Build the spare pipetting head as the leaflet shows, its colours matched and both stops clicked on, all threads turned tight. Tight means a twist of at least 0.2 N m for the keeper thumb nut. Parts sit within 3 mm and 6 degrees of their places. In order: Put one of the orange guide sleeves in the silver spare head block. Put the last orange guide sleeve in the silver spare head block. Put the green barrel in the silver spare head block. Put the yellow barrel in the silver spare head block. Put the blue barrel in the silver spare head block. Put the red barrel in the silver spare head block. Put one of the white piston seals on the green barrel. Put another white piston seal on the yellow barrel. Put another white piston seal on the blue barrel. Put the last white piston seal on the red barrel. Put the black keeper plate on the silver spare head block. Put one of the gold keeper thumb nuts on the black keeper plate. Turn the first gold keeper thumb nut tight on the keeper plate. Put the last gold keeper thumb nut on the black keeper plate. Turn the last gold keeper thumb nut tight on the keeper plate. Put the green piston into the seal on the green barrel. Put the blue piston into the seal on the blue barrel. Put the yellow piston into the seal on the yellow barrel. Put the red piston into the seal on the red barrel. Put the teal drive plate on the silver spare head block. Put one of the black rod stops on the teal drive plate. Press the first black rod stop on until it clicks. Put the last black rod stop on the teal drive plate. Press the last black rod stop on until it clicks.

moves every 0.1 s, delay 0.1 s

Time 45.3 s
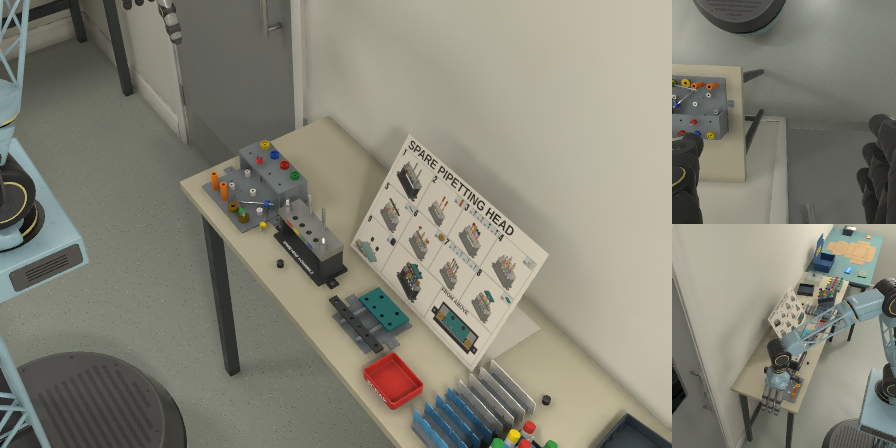C547 R401786678500600500444500583152t500408676i530590678m500590678r470590678e369672577

hold
Ri500503499r500503499
Ri500513494r500513494
Ri500520490r500520490
Ri500528482r500528482
Ri500522485r500522485
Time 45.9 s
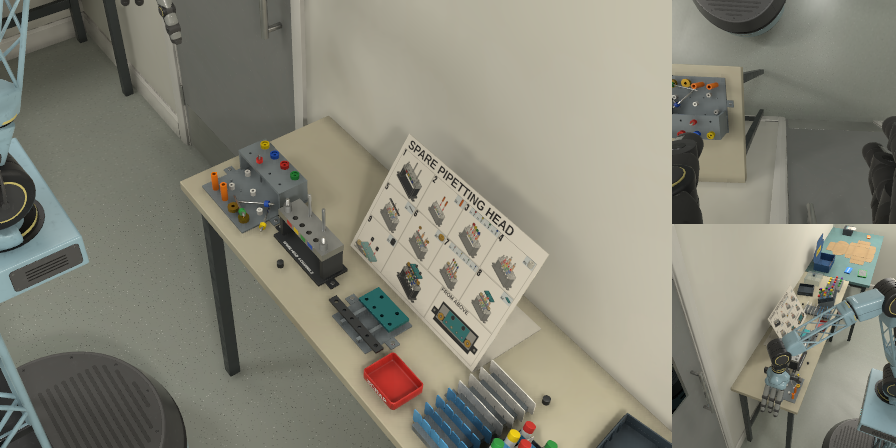C547 R401786678500600500444500583152t500408676i530605672m500590678r470605672e369672577

Ri500515489r500515489
Ri500508494r500508494
hold
hold
R503500495500497500500t500504500m500497500
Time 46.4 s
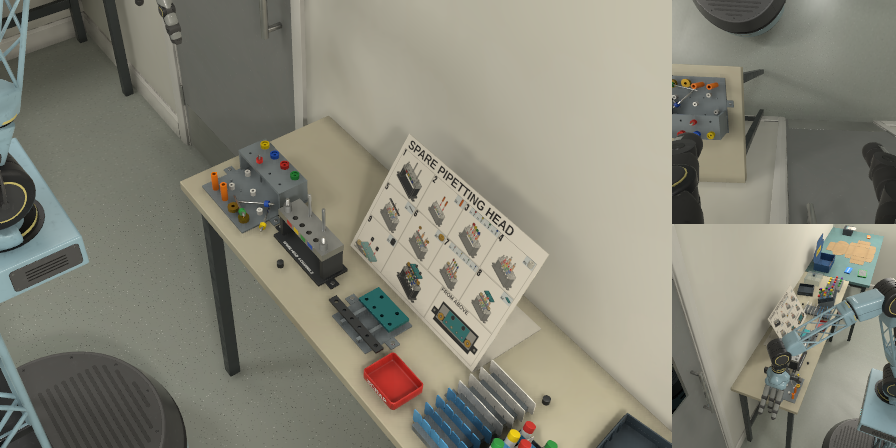C547 R401786678500600500444500583152t500407676i530624657m500590678r470624657e369672577

R508499488500493500500t500507500m500493500
R513499480500489500500t500510500m500490500
R516499476500486500500t500511500m500489500
R518499474500485500500t500510499m500490499
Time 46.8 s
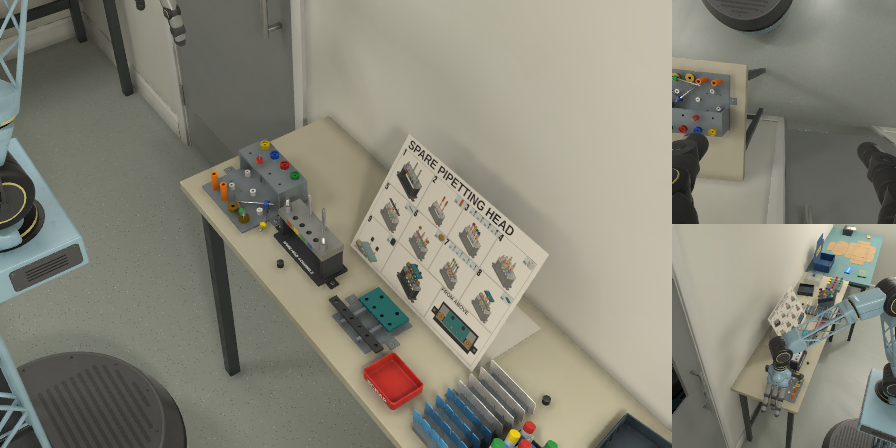C547 R404786674500600500437500578146t500414676i530623658m500583679r470623658e368671575

R518499473500484500500t500508499m500490499
R518499473500484500500t500506499m500490499
R518499473499483500500t500506500m500489500
R518501474499483500500t500507500m500489500
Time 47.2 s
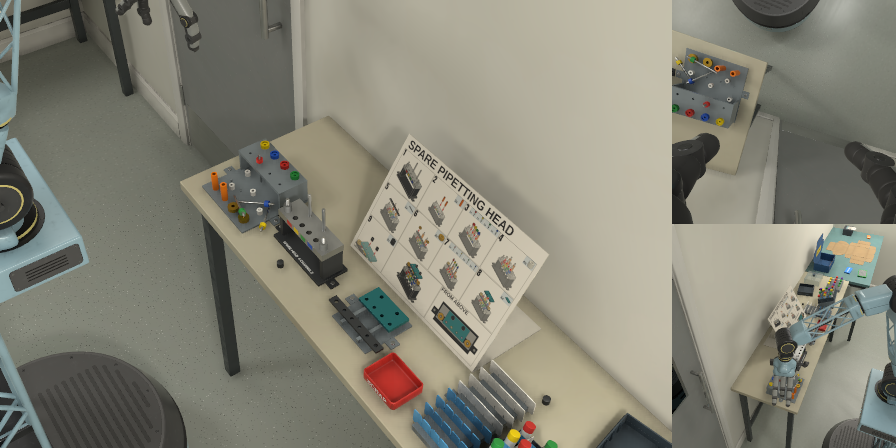C547 R411786664500600500421500562122t500425676i530623658m500570678r470623658e366670568

R517503474499483499500t500508500m500488500
R516509476500484499500t500508500m500488500
R513517480500487500500t500509500m500488500
R511525484500489500500t500509500m500488498
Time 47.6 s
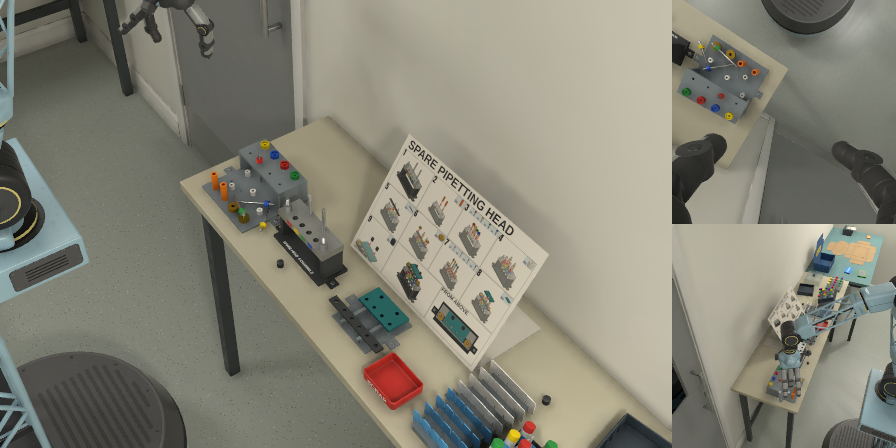C547 R417787653500600500409500542101t500432676i530623658m500556678r470623658e364668564

R509528487500491500500t500509500m500488492
R508528488500493500500t500509500m500488488
R507529489499494500500t500509500m500489485
R507529490500494499500t500509500m500490489
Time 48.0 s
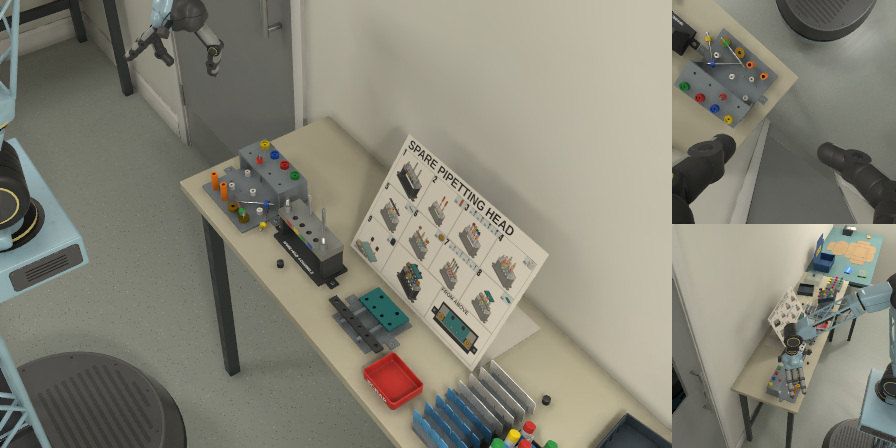C547 R421798647500600500404500529076t500441676i530623658m500540671r470623658e368669564

R505530491500494499500t500510497m500490494
R506529491500495500500t500511491m500490498
R506530492500496500500t500512487m500495500
R506531493500496500500t500511484m500495500
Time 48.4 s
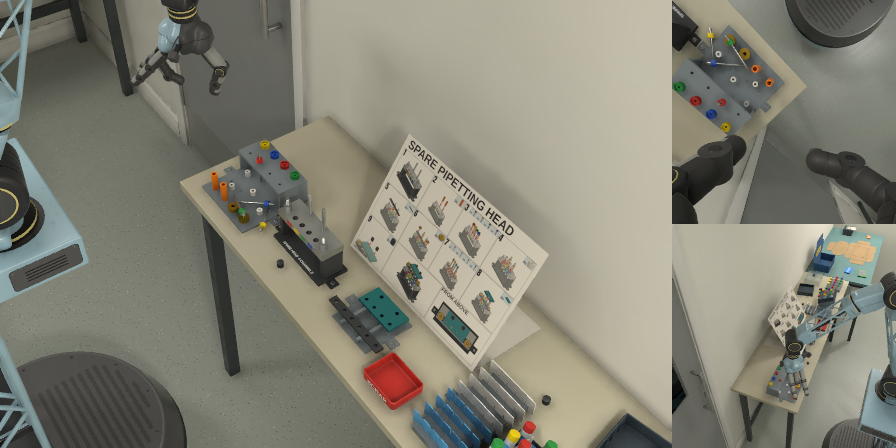C547 R423810644500600499402500521052t500453673i530623658m500528660r470623658e374671566

R504531492500496500500t500510489
R504531493500496500500t500509494m500498500
R505530493500496499500t500507498
R504530493500496499500t500506500
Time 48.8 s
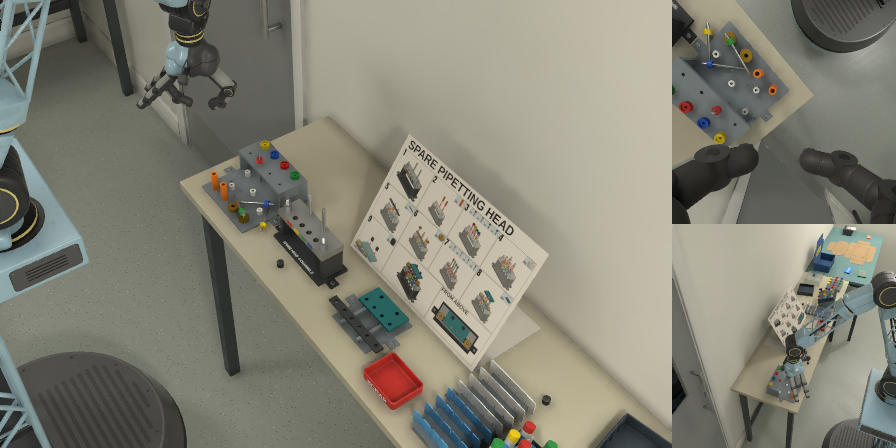C547 R425822641500600499401500516034t500467658i530623658m500524660r470623658e382674569

R504530494501496500500t500505501
R504531494501496500500t500503500i500501499m500498499r500501499
R504531494500497500500t500504499i500499501m500495498r500499501
R504531494500497500500t500502500i500501498m500501500r500501498
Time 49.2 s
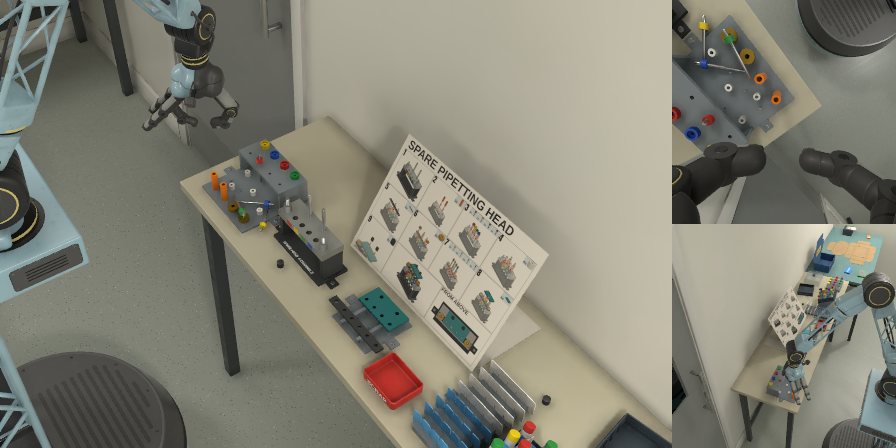C547 R427835638500600500400500510028t500472658i530623658m500523660r470623658e390678573

R504531494500497500500t500501499i500501499m500498499r500501499
R504531493500497500500t500500501i500503497m500503501r500503497
R503530494500497499500i500503497r500503497
R503531495500497499500i500505496m500502501r500505496
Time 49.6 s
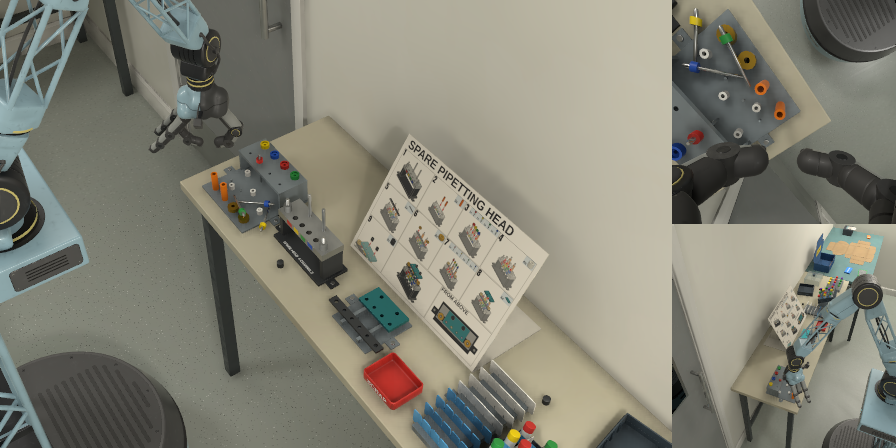C547 R429847636499600499400500506024t500474657i530621660m500522659r470621660e398684577

R503531495500497500500
R504528495500497500500
R504524495i500501499r500501499
R502516497501498499500
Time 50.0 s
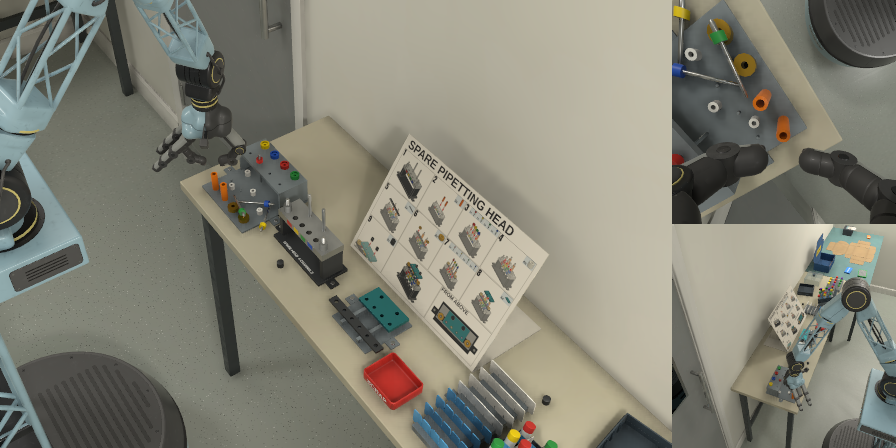C547 R430860634500600499400500501026t500474658i530625657m500523660r470625657e405690583

R500507499
hold
hold
hold
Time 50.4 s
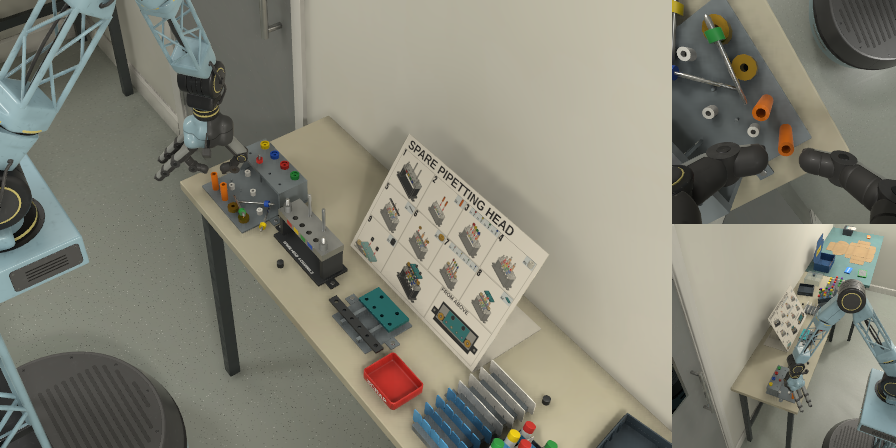C547 R430864633500600500400500500026t500474658i530625657m500523660r470625657e407692585

R500505500
R499510500
R498513500
R498511500
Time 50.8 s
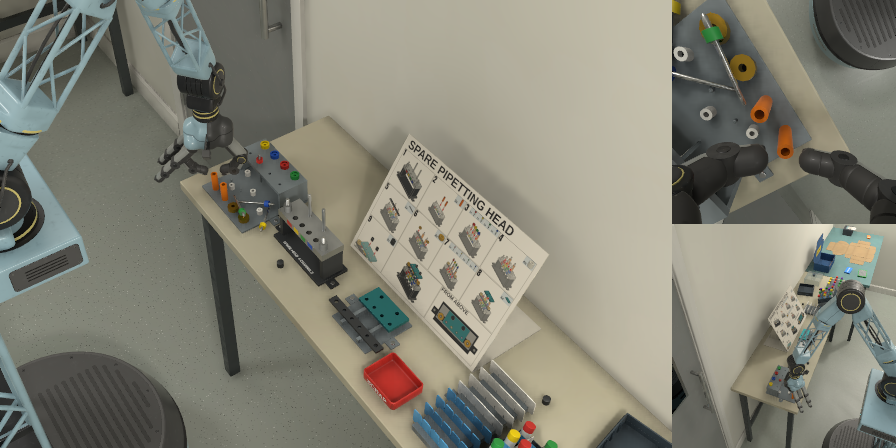C547 R430866633500600500400500500026t500474658i530625657m500523660r470625657e408693586

R499510499
R500508500
R500505500
hold
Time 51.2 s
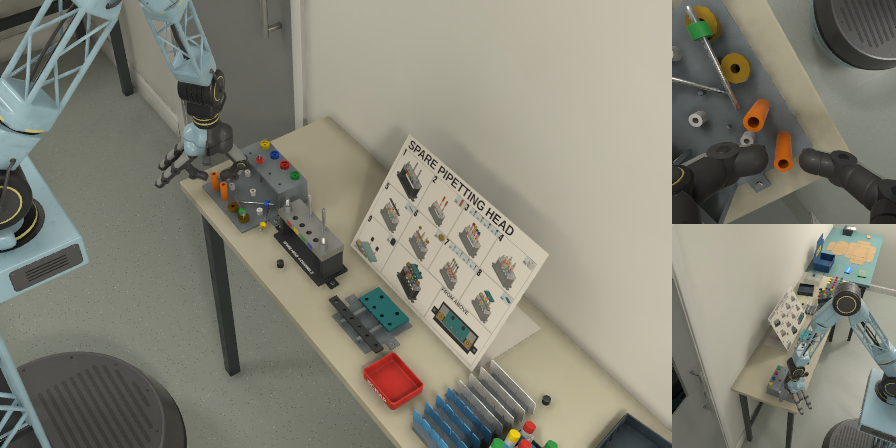C547 R430870633500600500400500500026t500474658i530625657m500523660r470625657e410695589

hold
R500500500500500501500
hold
hold
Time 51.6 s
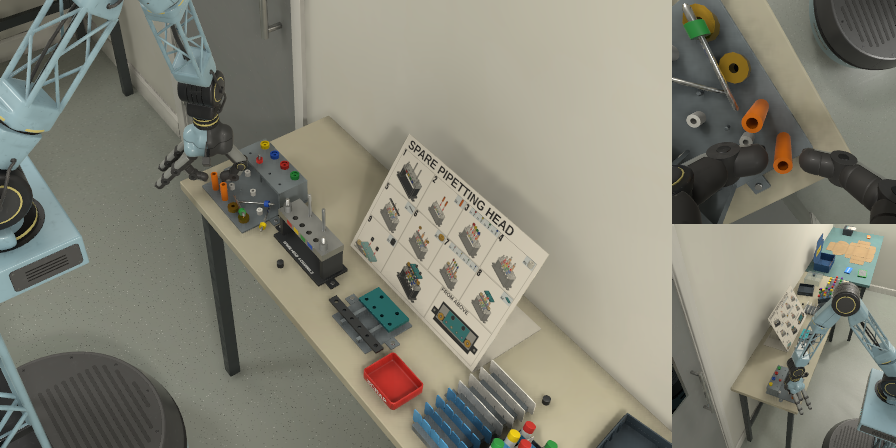C547 R430870633500600500400500500026t500474658i530625657m500523660r470625657e410696589

hold
Rt500504500m500497500
Rt500505500m500495500
Rt500505500
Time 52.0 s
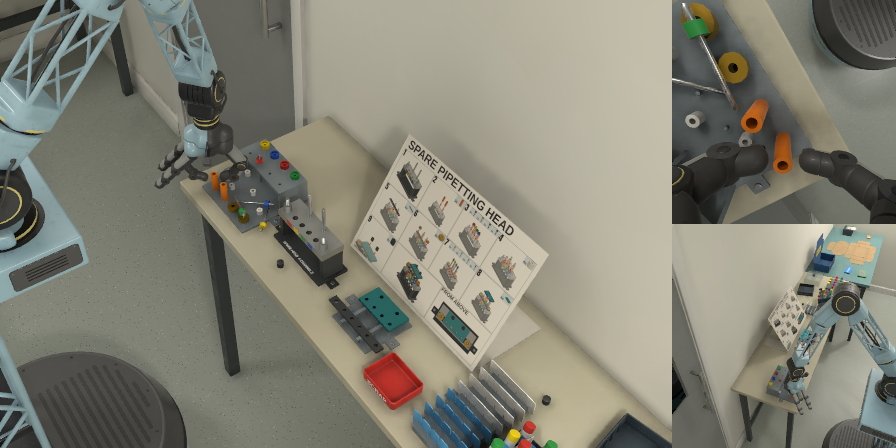C547 R430870633500600500400500500026t500474658i530625657m500523660r470625657e411696589

Rt500504500m500495500
Rt500503500m500495500
Rt500503500m500495500
Rt500504499m500495500
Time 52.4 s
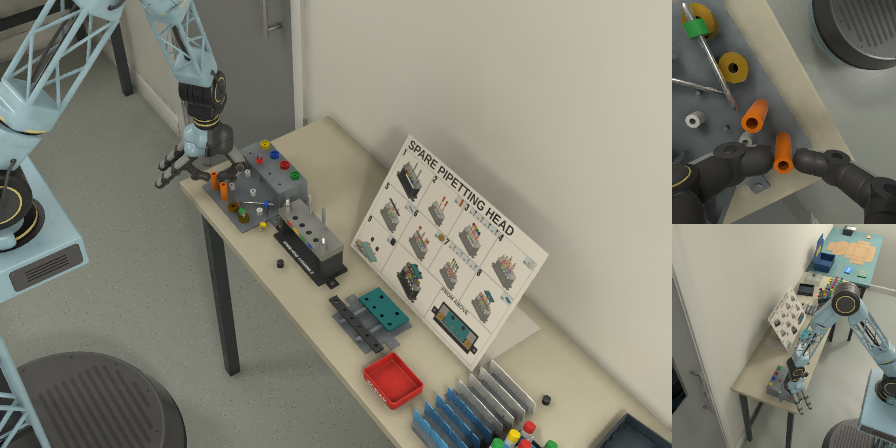C547 R430870633500600500400500500015t500479658i530625657m500517660r470625657e411696589

Rt500500499i500499501m500498499r500499501
Rt500503497i500495504m500494496r500495504
Rt500505496i500493506m500490494r500493506
R500498500t500506496i500493506m500490494r500493506
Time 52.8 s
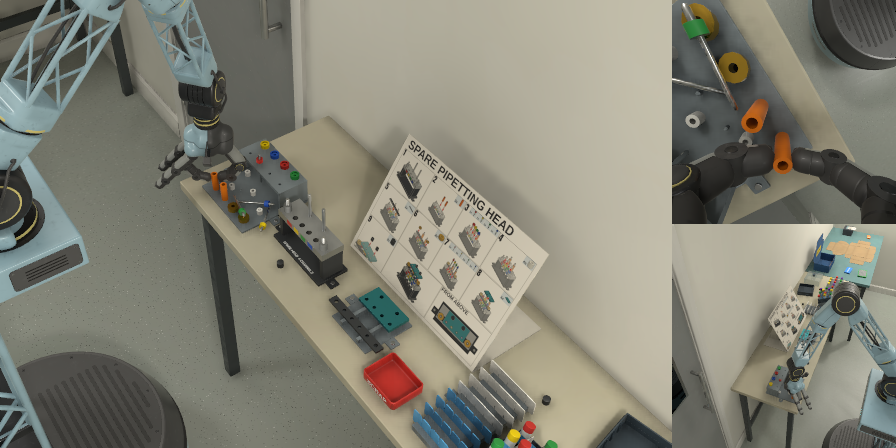C547 R430870633500600500400500500012t500480658i530624658m500515660r470624658e411696589

R500494500t500507497i500492506m500489495r500492506
R501486499i500492506r500492506
R502478498i500492506r500492506
R505467496i500492505r500492505
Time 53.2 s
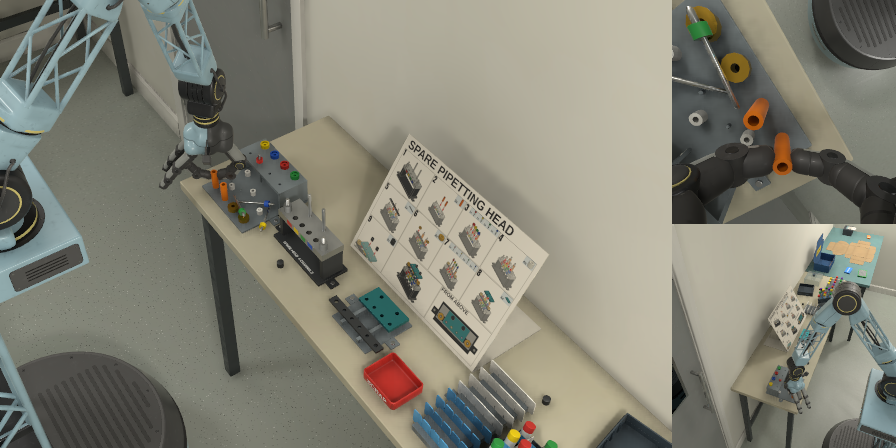C547 R430868633500600500400500500010t500481657i530614665m500514659r470614665e410695587

R508457493i500492505r500492505
R512449491i500493504r500493504
R514447489500500500500i500492504r500492504
R520451485
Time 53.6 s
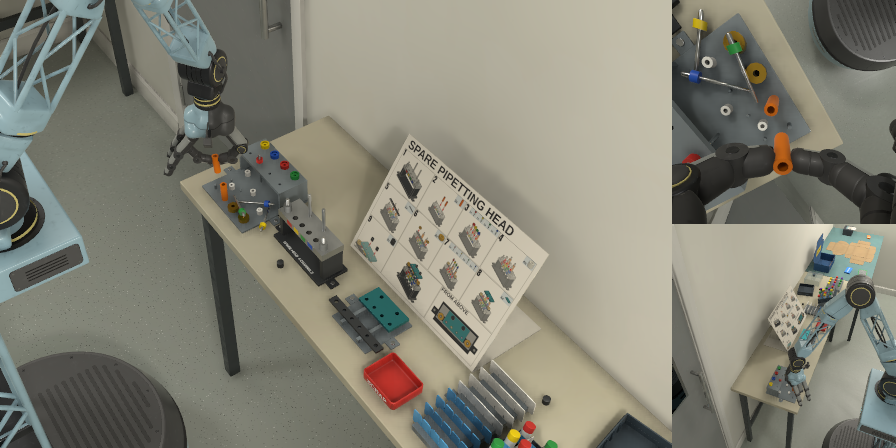C547 R433852630500600500400500500010t500481657i530605671m500514659r470605671e403686575

R526458480i500494503r500494503e481484471
R534467473i500494503r500494503
R539475470
R542483467
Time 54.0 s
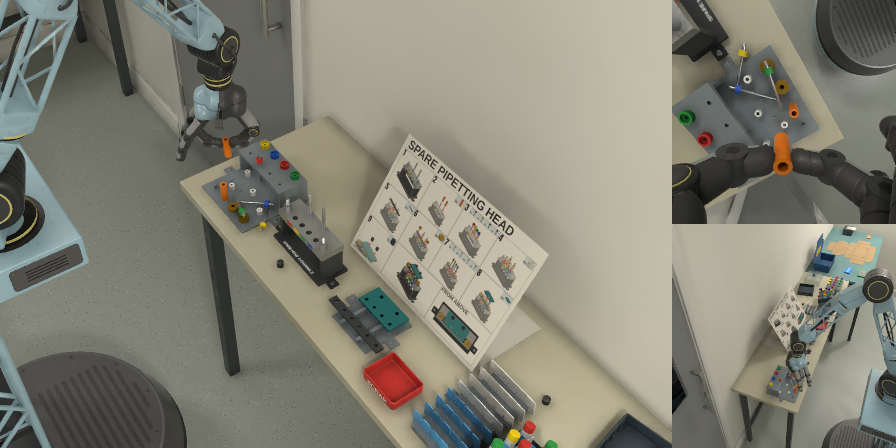C547 R442835623500600500400500500010t500481657i530598675m500514659r470598675e395679563

R543490465
R544495465
R545497465
R545499465
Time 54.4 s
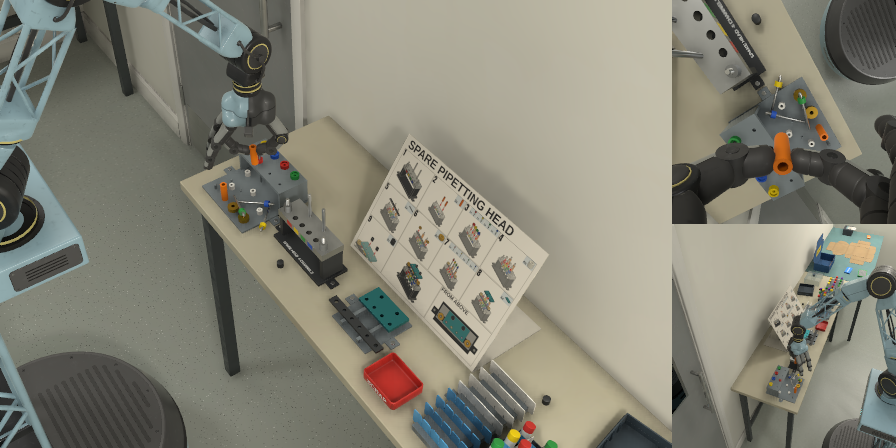C547 R459829609499600500400499500010t500481657i530595676m500514659r470595676e398679554

R544500465
R544501465
R544501465
R543503466
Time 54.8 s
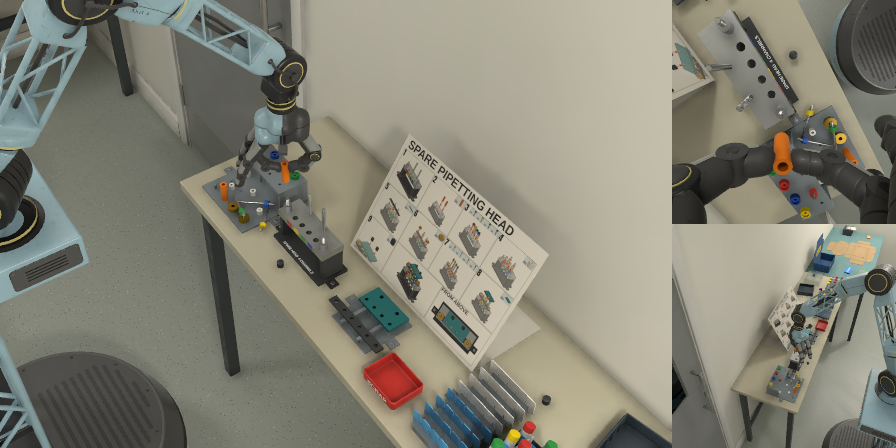C547 R476829595499600500400499499010t500481657i530595676m500514659r470595676e405683547

R540505468
R533505473
R525505481
R515503489
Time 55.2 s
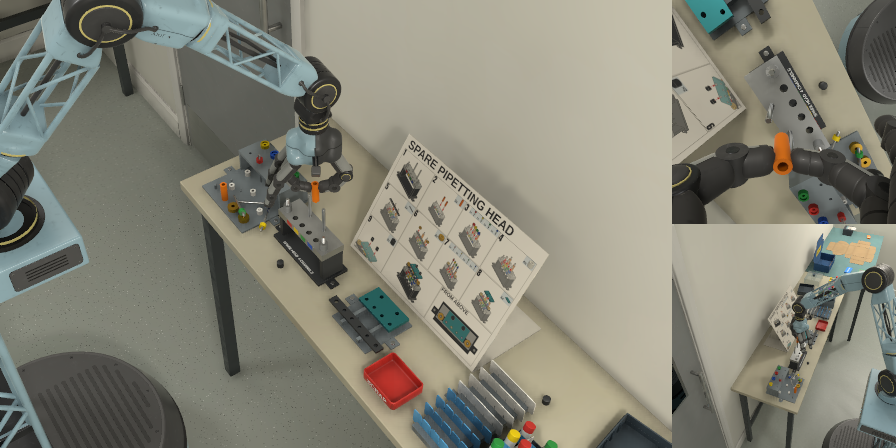C547 R492831582499600500400499500010t500481657i530595676m500514659r470595676e413688541

hold
hold
hold
hold
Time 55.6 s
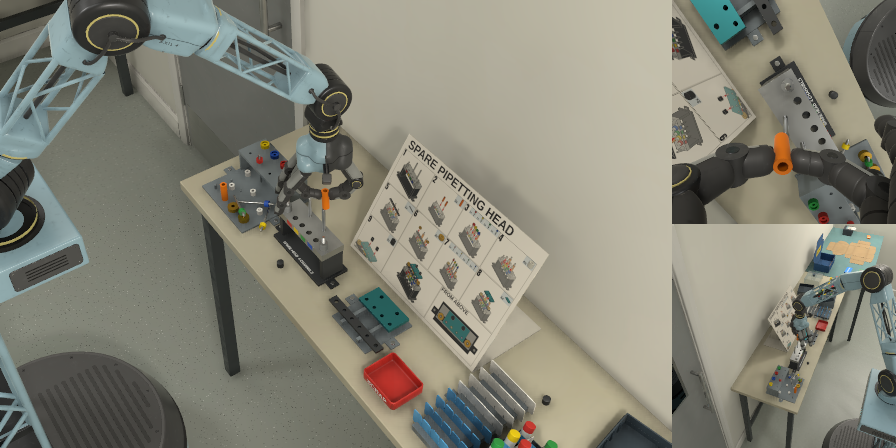C547 R496832579499600500400499500010t500481657i530595676m500514659r470595676e415690539

R499502500500500501500
R497504500500500503500
R497507500500500503500
R499508500500500502500
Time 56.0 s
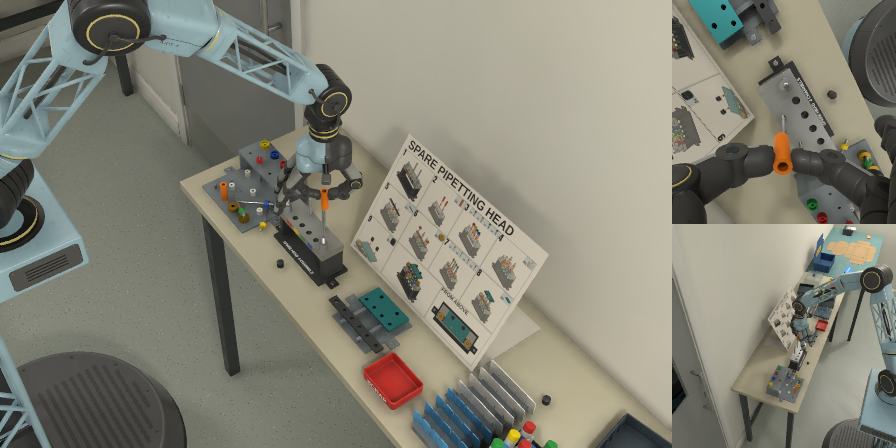C547 R495832579498600500400498500010t500481657i530595676m500514659r470595676e416691539

R500511500
R500515500
R500521500
R500525500
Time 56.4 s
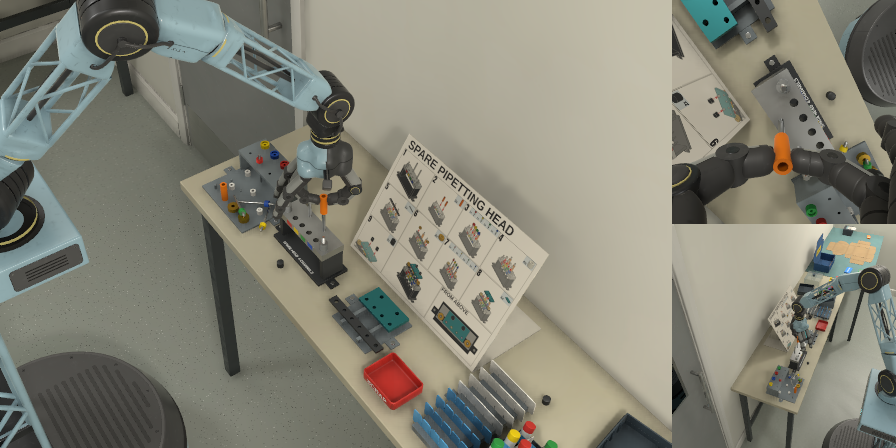C547 R495837579496600500400496500010t500481657i530595676m500514659r470595676e419693539

R500527500
R500525500
R499519500
R500512500
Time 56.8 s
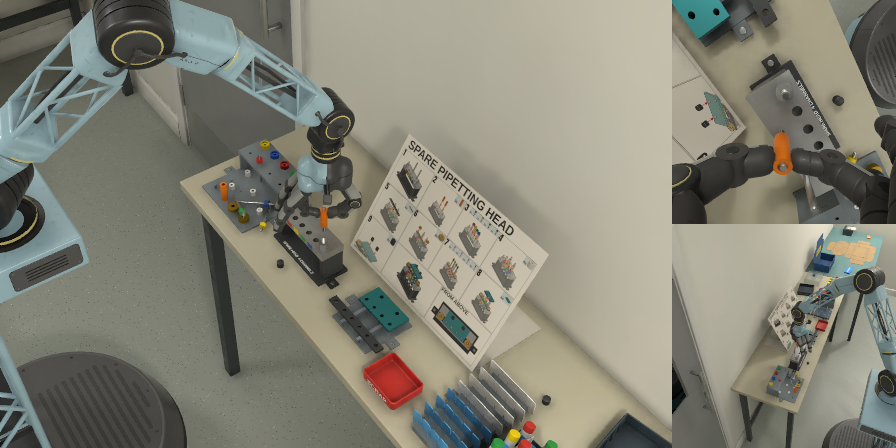C547 R495847579496600500400496500010t500481657i530595676m500514659r470595676e424698540

R500506500
R500502500
hold
hold
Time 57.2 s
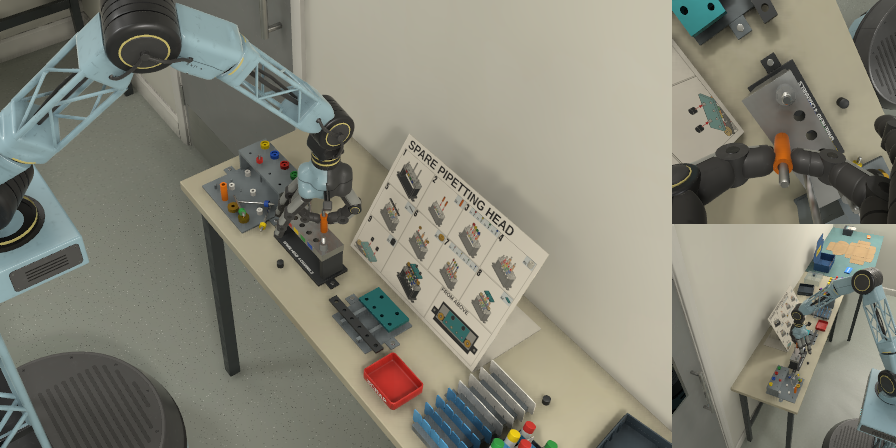C547 R495850579496600500400496500009t500481657i530595676m500514659r470595676e426699540

Rt500504499m500491496
Rt500501500m500497499
Rt500499500m500500501
Rm500501500
Rt500499500
Rm500501499
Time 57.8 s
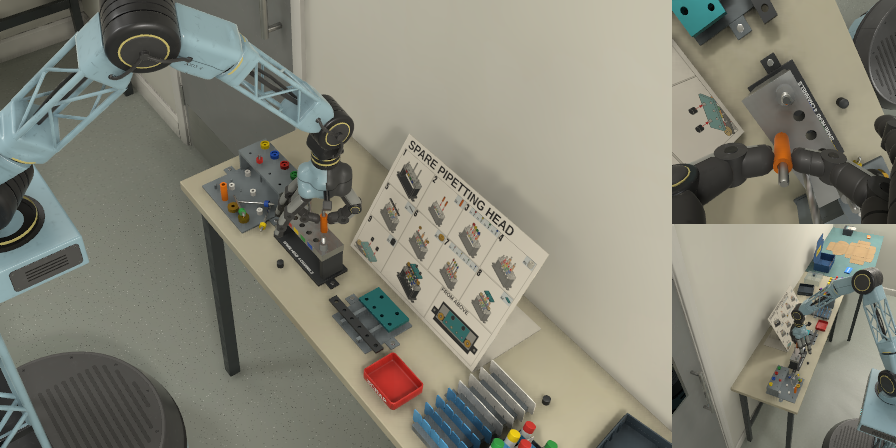C547 R495850579496600500400496500013t500480658i530595676m500516660r470595676e426699540

Rt500497499m500503499
Rt500492501i500510495m500508500r500510495
Rt500492500i500517491m500508500r500517491
Rt500496501i500517490m500505501r500519489
Ri500516489r500516489
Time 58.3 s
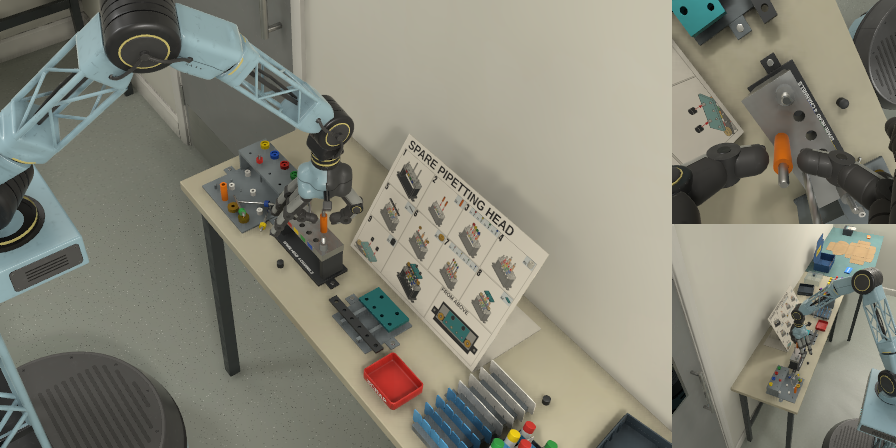C547 R495850579496600500400496500026t500473658i530606671m500523660r470607671e426699540

Rt500501500i500513490r500512491
R500498500i500511491r500510492
R500491500i500508494r500507494
R498482501
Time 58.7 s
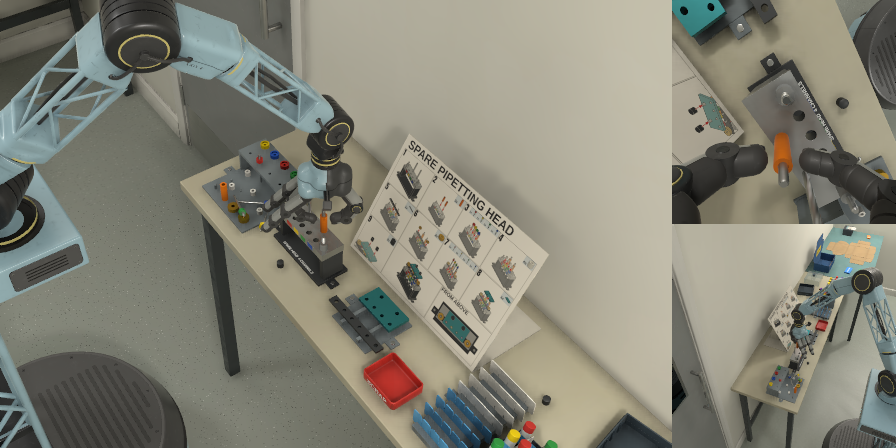C547 R495850579496600500400496500027t500474658i530621660m500524660r470622660e426699540

R492471506
R484465512
R472470521r500501499
R463481527500500499500
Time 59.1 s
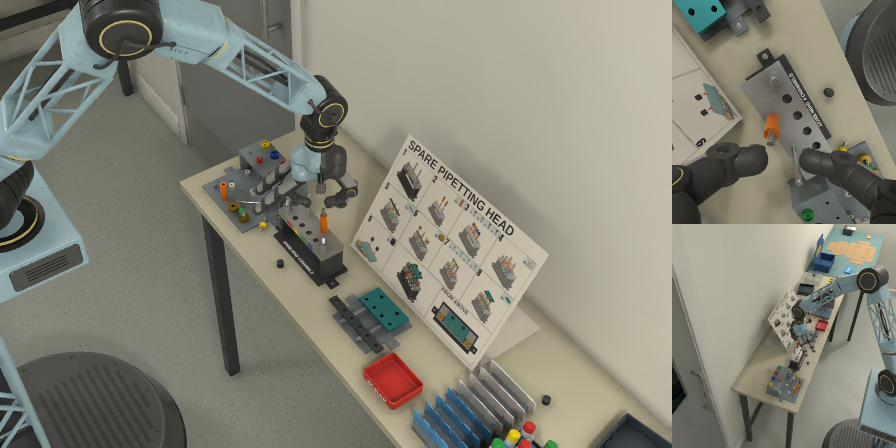C547 R491838582497600500400497500026t500474658i530625657m500524660r470624657e419693540

R457492532e474481520
R456497533
R455500533500500500500
R456500532
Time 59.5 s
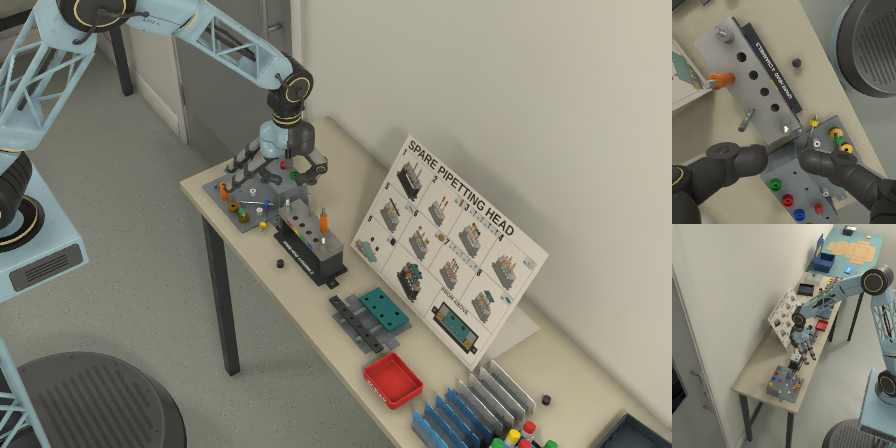C547 R474835595498600500400498500026t500474658i530625657m500524660r470625657e409685547

R455500532500500500500
R455500533
R455502532500500500500
R456503532
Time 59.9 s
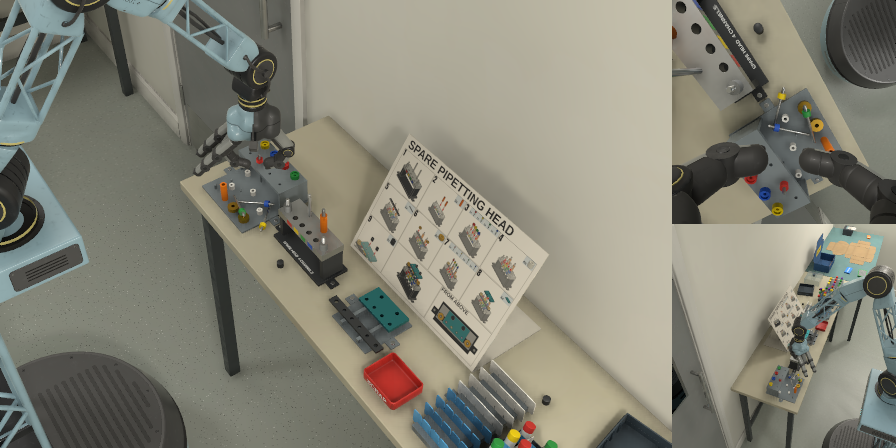C547 R457835608499600500400499500026t500474658i530625657m500524660r470625657e401681555

R458511530500500499500
R462521529
R468534523
R476543517
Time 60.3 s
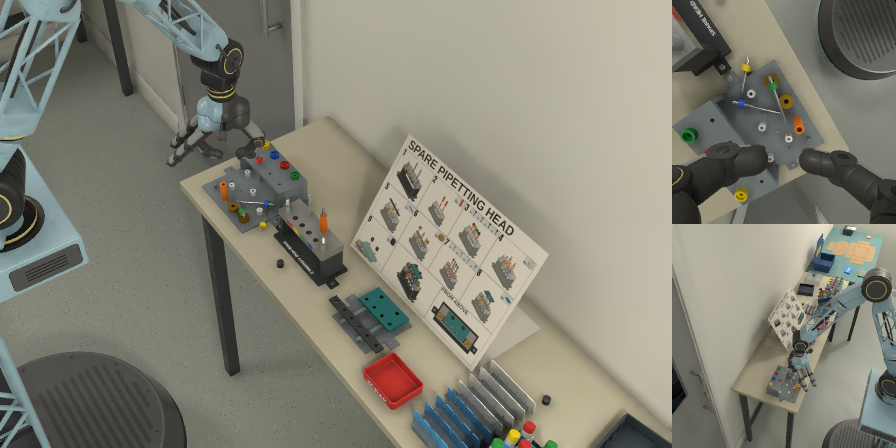C547 R441841620500600499400500500026t500474658i530625657m500524660r470625657e397680563

R487547510
R494545505
R498536501
R499525499
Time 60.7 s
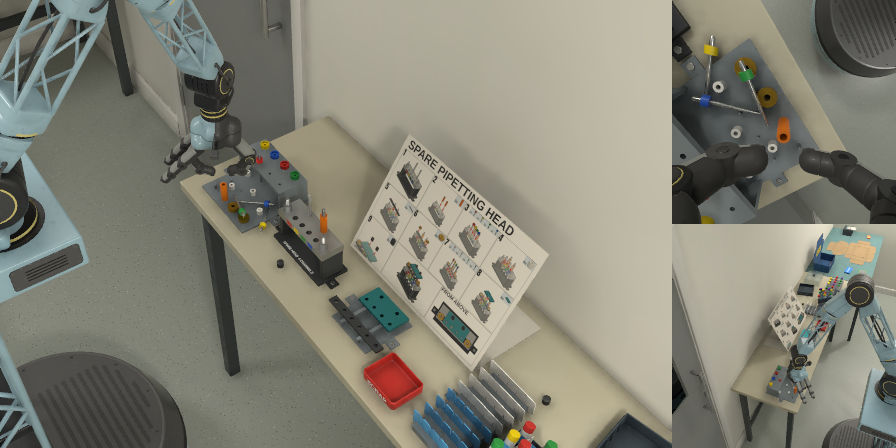C547 R436859624500600499400500500026t500474658i530625657m500524660r470625657e406688575

R500512499
hold
hold
hold
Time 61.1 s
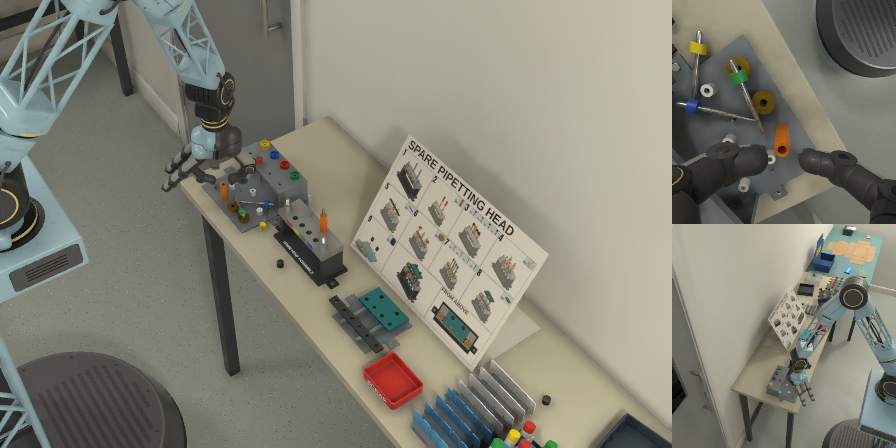C547 R436864624500600500400500500026t500474658i530625657m500524660r470625657e410692579

R500500500
R500501500
R500505500
R501509500
R501512500
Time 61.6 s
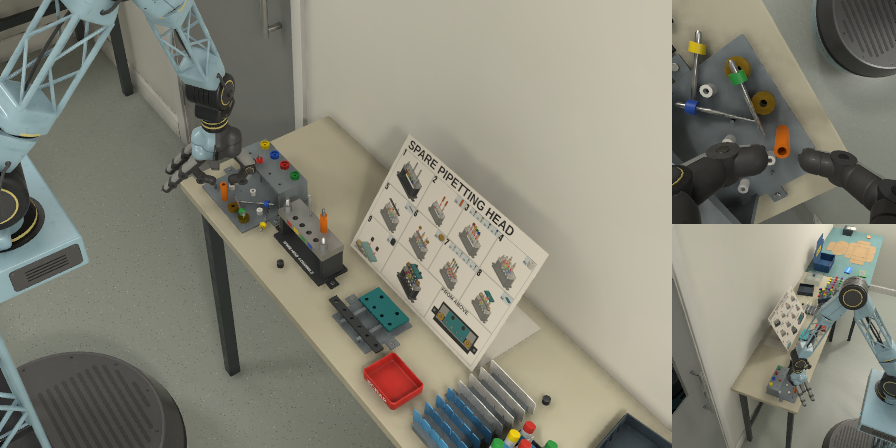C547 R436865624500600500400500500026t500474658i530625657m500524660r470625657e410692579

R501511500
R500510500
R500508500
hold
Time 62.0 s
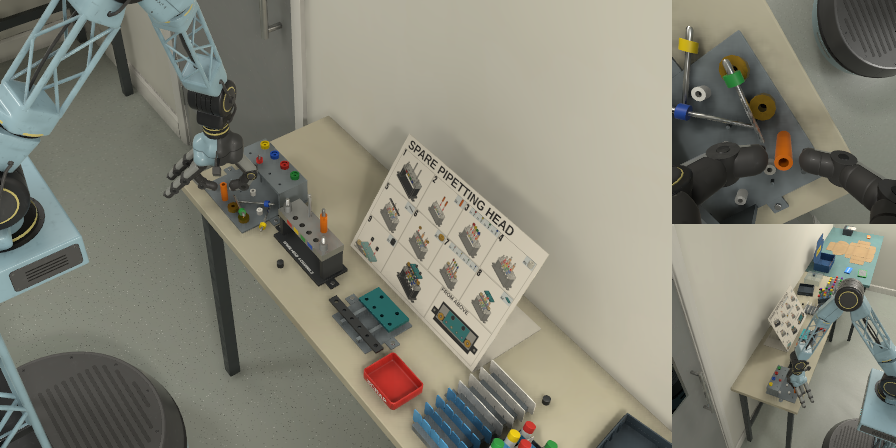C547 R436870624500600500400500500026t500474658i530625657m500524660r470625657e413695582

R500501500
hold
hold
Rt500503500m500496500
Rt500505500m500495500
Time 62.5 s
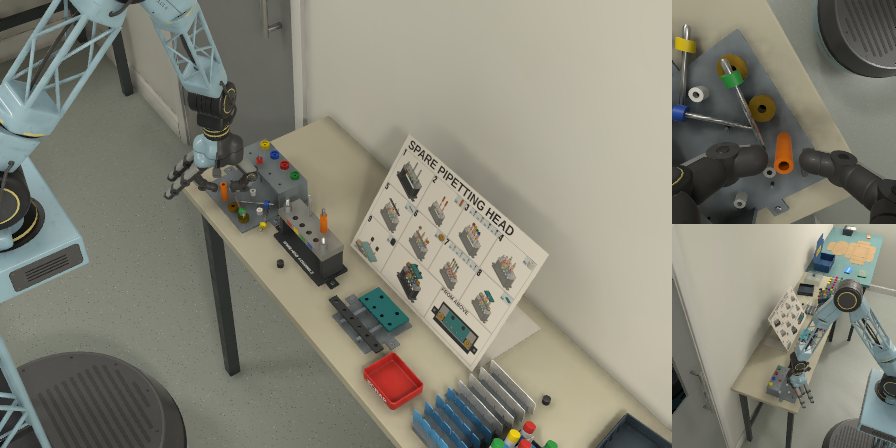C547 R436870624500600500400500500026t500474658i530625657m500523660r470625657e413695583

Rm500495500
Rt500504500m500495500
Rt500503500m500495500
Rt500503500m500495500
